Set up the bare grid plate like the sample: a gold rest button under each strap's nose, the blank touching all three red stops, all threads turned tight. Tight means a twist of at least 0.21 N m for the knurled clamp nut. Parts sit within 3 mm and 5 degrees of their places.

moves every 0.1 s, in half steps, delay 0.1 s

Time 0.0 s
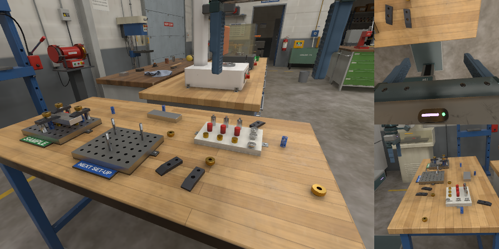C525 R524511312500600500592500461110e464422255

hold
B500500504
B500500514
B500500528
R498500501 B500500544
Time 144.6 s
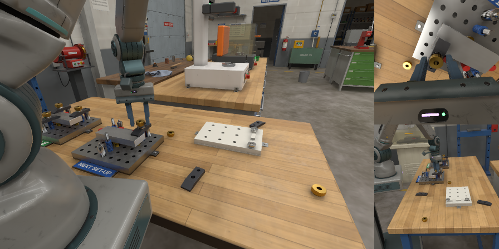C525 R459563385500600500401500483029e488440332

hold
hold
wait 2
R500500500500544500500
R500500500500588500500
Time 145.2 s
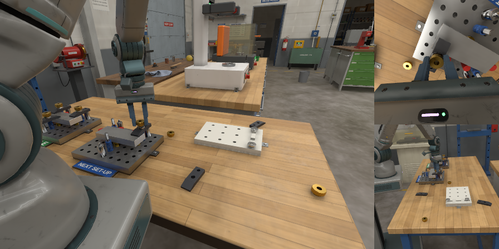C525 R459563385500600500400500492027e487439332

R500500500500614500500
R500500500500616500500
R500500500500616500500
R500500500500616500500
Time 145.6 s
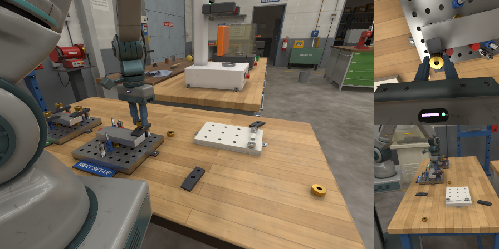C525 R459563385500600500425500566027e478436333

R500500500502616499500
R500500500502616499500
R501500502500616500500
R501500502501616502500
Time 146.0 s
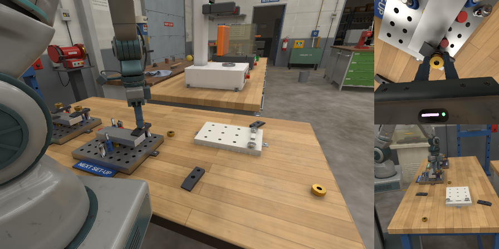C525 R459563385500600499495501600027e469433334

R501500502503616501500
R501500502502616499500
R501500502502616499500
R501500502502616499500
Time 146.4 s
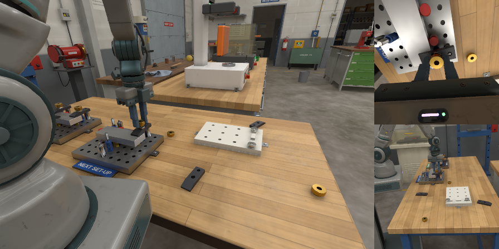C525 R460563385500600500569500573027e463432335

R501500502502616499500
R503500501502616499500
R503500501502616499500
R503500501502616499500
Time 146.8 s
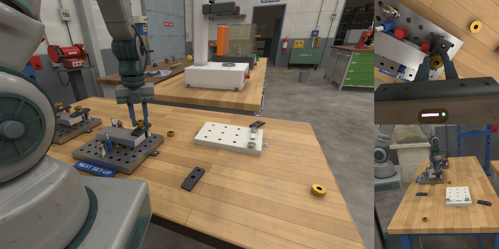C525 R460563385500600500600500501027e456432336

R503500501502616499500
R502500499500616500500
R502500499500616500500
R502500499500616500500
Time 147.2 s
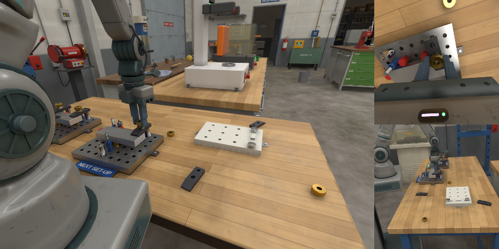C525 R460563385500600500570500429027e450432337

R502500499500616500500
R502500499500616500500
R502500499500616500500
R502500499500616500500
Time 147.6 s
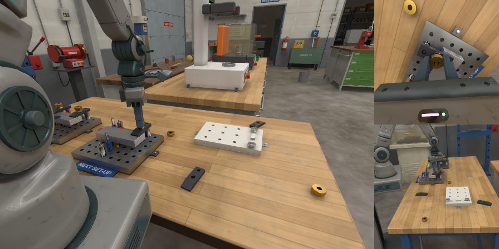C525 R460563385500600500498500400027e444432338

R502500499500616500500
R502500499500616500500
R502500499500616500500
R500500500500614500500
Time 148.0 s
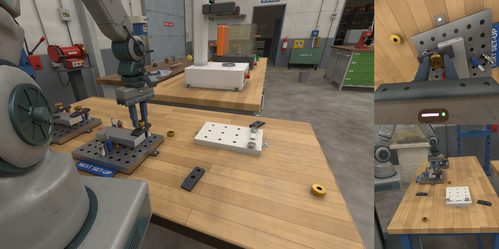C525 R460563385500600500426500432027e437433339

R500500500500616500500
R500502500500616500500
R500502500500616500500
R500502500500608500500
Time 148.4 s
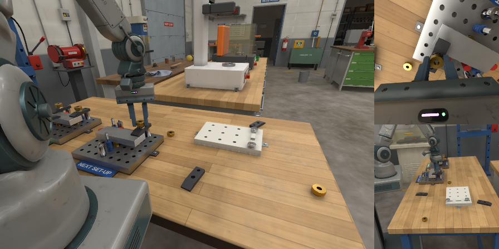C525 R460564385500600500400500506027e429435341

R500502500500572500500
hold
hold
hold
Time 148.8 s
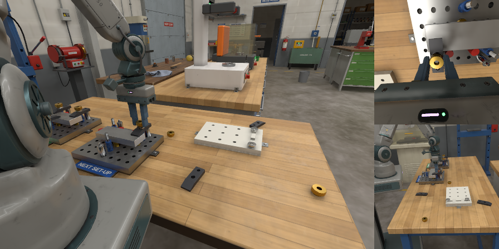C525 R460564385500600500407500537027e425437341

R500502500500500500511
hold
hold
hold
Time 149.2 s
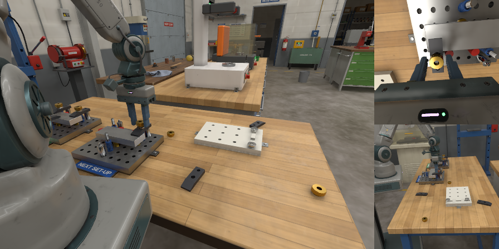C525 R460564385500600500407500537038e425437342

R500498500500476500500
R500498500500432500500
R502500499500398500500
R501500497500386500500
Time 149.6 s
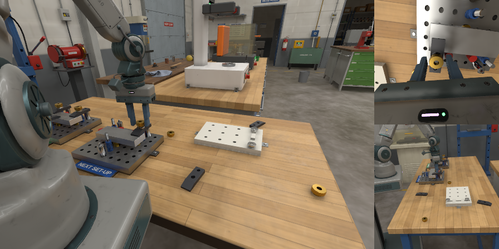C525 R460564385500600500400500499038e429435341

R500498500500384500500
R500498500500384500500
R502500499500384500500
R502500499500384500500
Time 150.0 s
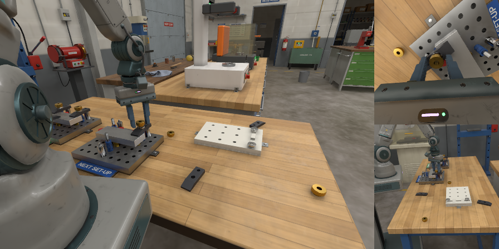C525 R460564385500600500431500427038e437433339

R500498500500384500500
R500498500500384500500
R500500500500384500500
R500500500500384500500
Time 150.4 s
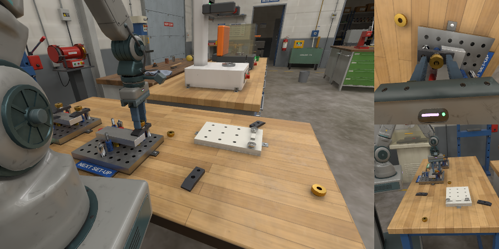C525 R460564385500600500505500400038e444432338

R500500500500384500500
R502500499500384500500
R501500502500384500500
R501500502499386498500e537500497
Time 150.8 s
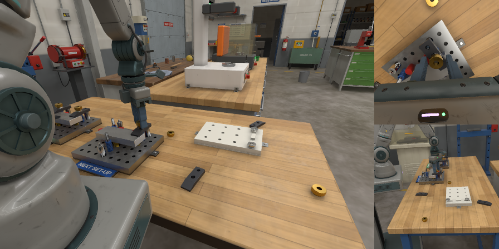C525 R460564385500600500575500434038e450432337

R500500500499386498500
R500500500500384500500
R500500500498384501500
R500500500499384498500
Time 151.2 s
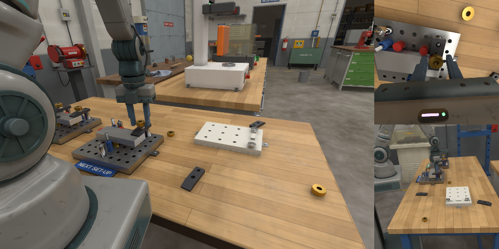C525 R460563385500600500600500508038e457432336

R498500501499384498500
R498500501500384500500
R500500500498384501500
R500500500500384500500
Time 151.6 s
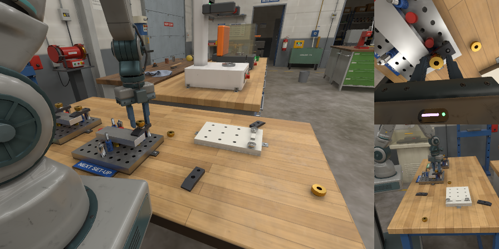C525 R460563386500600500563500577038e464432335

R500500500500384500500
R498500501500386500500
R500500500499386498500
R499500498499384498500
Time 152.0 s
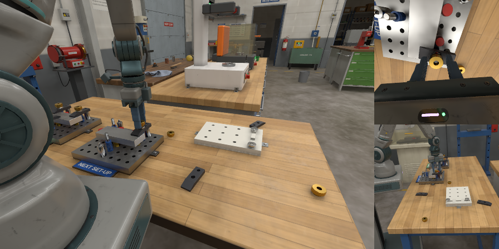C525 R459563386500600500489500599038e470434334

R499500498500384500500
R500500500498384501500
R502500499500384500500
R500502500500384500500
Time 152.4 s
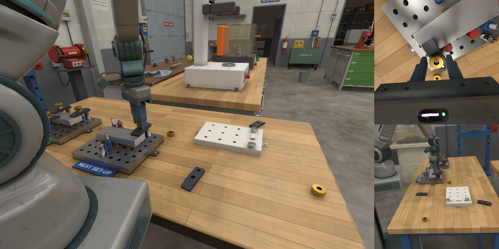C525 R459563385500600500420500561038e478436333

R501500497500384500500
R500500500498384501500
R500500500500408500500
R500502500500452500500
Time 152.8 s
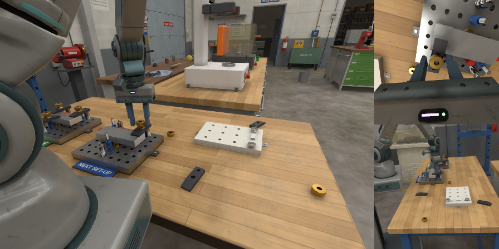C525 R459563385500600500401500489038e487440333

hold
R500500500
R500500500500500500462
hold
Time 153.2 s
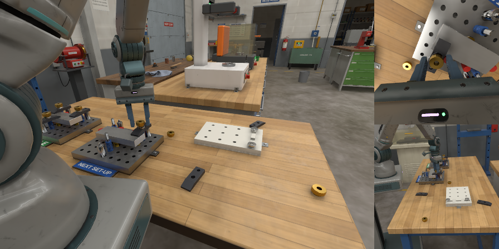C525 R459564385500600500401500483027e488440333

R500500500
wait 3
R500500500500546500500
R500500500500590500500
R500500500500614500500
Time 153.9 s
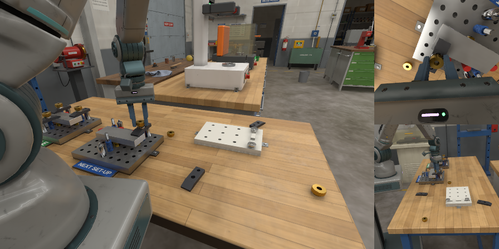C525 R459564385500600500400500502027e485439333

R500500500500616500500
R500498500502616499500
R500498500502616499500
R500498500500616500500
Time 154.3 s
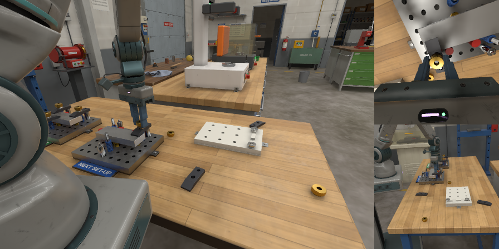C525 R459564385500600500432500573027e475435334

R501498502501616502500
R501498502502616499500
R501498502502616499500
R501498502502616499500
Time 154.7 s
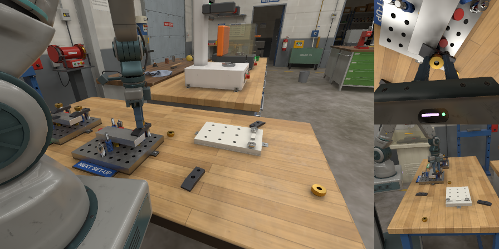C525 R459564385500600500505500600027e468433335

R501498502503616501500
R501498502502616499500
R501498502502616499500
R503498501502616499500
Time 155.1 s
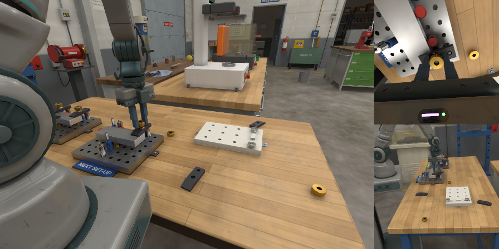C525 R459564385500600500575500566027e461432336

R503498501502616499500
R503498501502616499500
R503498501502616499500
R502498499502616499500
